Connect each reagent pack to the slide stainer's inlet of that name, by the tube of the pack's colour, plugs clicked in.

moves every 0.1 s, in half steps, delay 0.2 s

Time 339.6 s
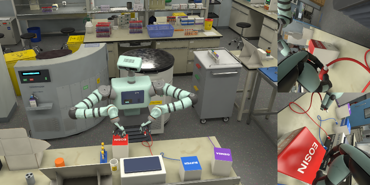C530 R459812622470589466593519468019t514517590i514562591m505536562e379777651 L507822643502591458600500504003t514472589i515451592m506462552e600765678

L402516528
L403518526
L405518525
L415516525
L427514520498502502500
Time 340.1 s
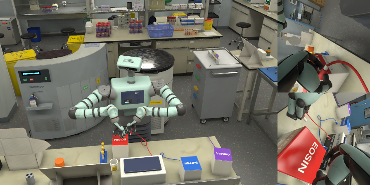C530 R459812622470589466593519468019t514517590i514562591m505536562e379777651 L479828650502591458600499504003t514472589i515451592m506462552e576778659

L440512517
L456508514
L477504507
hold
hold
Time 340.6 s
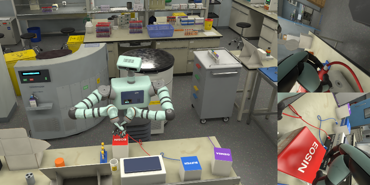C530 R459812622470589466593519468019t514517590i514562591m505536562e379777651 L462832655501591458600500503003t514472589i515451592m506462552e556785654

hold
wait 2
R500496502
hold
R500496502
hold
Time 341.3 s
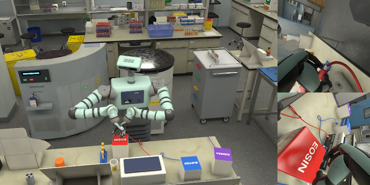C530 R459812622470589466593519468019t514517590i514562591m505536562e379777651 L461832655501591458600500503003t514472589i515451592m506462552e555785654

hold
R503518503498500500500 L502522502
R505538505 L504548499
R505540505 L504556499498502500500
R505534503 L503556497
R503524503 L505548493498502500500
R501516504 L506538488
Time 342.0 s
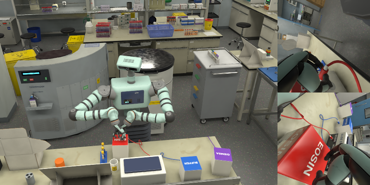C530 R459819623470589466593519468019t514517590i514562591m505536562e379782652 L462841654501590457600500503003t514472589i515451592m506462552e556792656

R501514504 L503522485
Ri500501502 L502510483t504480489
Ri499502503 L502502489
Ri499502504
Ri499503504
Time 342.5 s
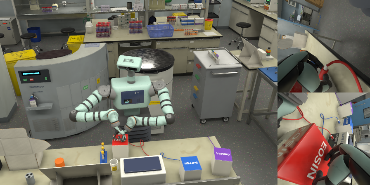C530 R460821622471589465593517467018t514518590i514560589m505536562e379785653 L462850650500590457600500502003t515472589i515451592m506462552e557797658

Ri499503504
Ri499504504
Ri499504504 L500498498
L499498496
Ri499505504 L499496496
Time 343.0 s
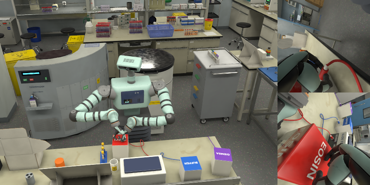C530 R460821622471589465593517467018t514518590i514560590m505536562e379785653 L462850650500590456600500502003t515472589i515451592m506462552e557797658

L499496496
L501496496
Ri499506504 L503496493
L502496491
Ri499506505 L503496493
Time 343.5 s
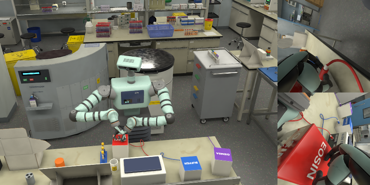C530 R460821622471589464593517467018t514518590i514560591m505536562e379785653 L462850648500590456600500502003t515472589i515451592m506462552e556796658

Ri499507505
hold
L503498497i506521482
Ri499507504
hold
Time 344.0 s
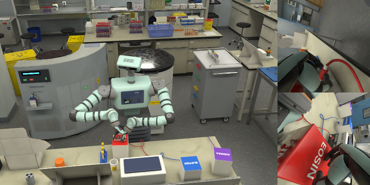C530 R460821622471589464593517467018t514518590i514561591m505536562e379785653 L462850647500590457600501502003t515472589i515451592m506462552e557796658

Ri499508504 L505496493498504500500
L506496488498508500500
L505498487500508500500
L505498487500508500500
Ri499508504 L505496485500510500500
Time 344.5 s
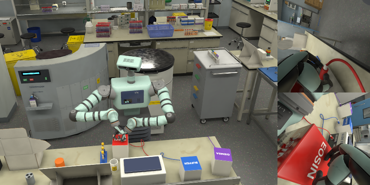C530 R460821622471589464593517467019t514518590i514561591m505536562e379785653 L462850646498590456600501498003t516472589i515451591m506462552e557795657

L506498482500510500500
L506498480500508500500
L508498480500508500500t500480491
L507498484
Lt500479488i505521485
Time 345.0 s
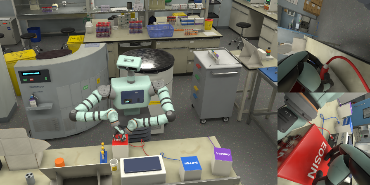C530 R460821623471589464593517467019t514518590i514562591m505536562e379785653 L462850644495590457599500489003t518472589i515451591m506462552e558790656

hold
hold
L506498490500494500500
L505498495500486500500
L502498502500484500500
L501498506500484500500
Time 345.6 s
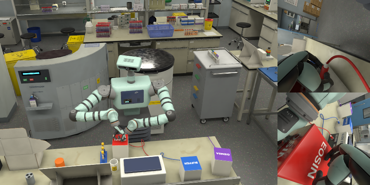C530 R460821623471589464593517467019t514518590i514562591m505536562e379785653 L462850644495590457599500489003t518472589i515451592m506462552e558790656

L501498504500490500500
Ri499509505
hold
Ri499510505
R497510503 Lt502484491i504518488
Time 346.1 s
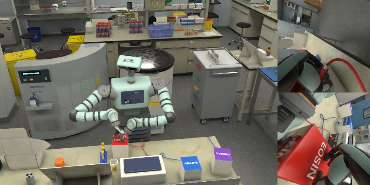C530 R460821622471589464593517468018t514518590i514560591m505536562e379785653 L462850645499590456600500499003t516472590i515451592m506462552e557794657

R475488499500500502500 Lt500494497i501507497
R450464495498500500500 L502496500t500501500i500500501
R426448492495496495500i500502500 Lt500501500i500499500
R417440494493490489500i501494497e423446585 Lt500501500i500499500
R413440495493488487500i501493496e426436600 L500496502t500502500i500498499
R415442494493488487500i500494497e439426604 L503492503t499505501i499494499m500500502
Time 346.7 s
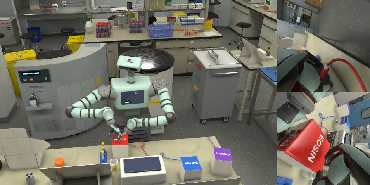C530 R450815621474589463594514468023t514517590i513570596m505536562e369777661 L462850644499590456600500499006t516474590i515449593m506462552e557794657

R425448494492488490500e458416597 L507470515t498511500i499488498m500501505
R435454494494490491500e477418583 L514446526500498500500t498509500i499491499
R448460495497496495500e494422563 L528426526500494492500t499504500i500496500m500500505
R460470497497498497500e505436542 L544420525500490484500m500500505
R479480498 L560420519499488478500t500499500
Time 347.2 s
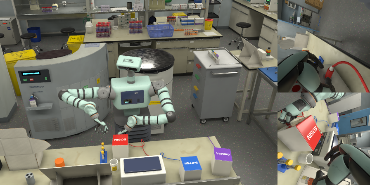C530 R428800619489588455598501479019t514517590i514562592m505536562e354756688 L463843647500590456600500499020t514483590i514439591m506463556e559790656

R494492501 L568426511501486475500m500501503
L578440499503486475500
L588450489501486475500
L592460482500484473500
L595470475500484473500
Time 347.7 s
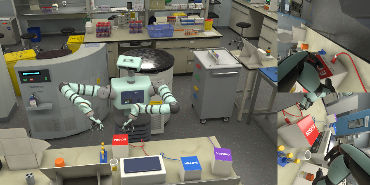C530 R423796618491588454598499480019t514517590i514562592m505536562e355747694 L481824651521588457598481510020t514483591i514439592m506464562e564767654

L595478468500484473500
L595482467503486475500
L595484465502488479500
L597486464500490484500
L599490466500494490500
